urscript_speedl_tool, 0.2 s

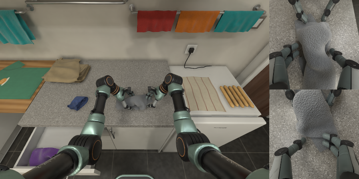R 92 664 442, -47 88 3, 0 -3 100, 45, tips 0 -31 145, 12 31 146, -12 31 147. L -22 658 441, 56 82 6, -2 9 -100, 85, tips 0 51 145, 12 -51 147, -12 -50 147. Base. Head 0 50. Camera 837, 0 77 64, 100 0 0

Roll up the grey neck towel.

speedl(in_tool([-0.001, -0.001, -0.001, 0.00, 0.00, 0.00]), a=5) # right
rq_move(165) # right
set_thumb([0.000, 0.000, 0.000]) # right
set_index([0.000, 0.000, 0.000]) # right
set_middle([0.000, 0.000, 0.000]) # right
speedl(in_tool([0.000, 0.000, -0.001, 0.00, 0.00, 0.00]), a=5) # left
rq_move(84) # left
set_thumb([0.000, 0.000, 0.000]) # left
set_index([0.000, 0.000, 0.000]) # left
set_middle([0.000, 0.000, 0.000]) # left
set_base([0.000, 0.000, 0.00])
set_head([0.00, 0.00])
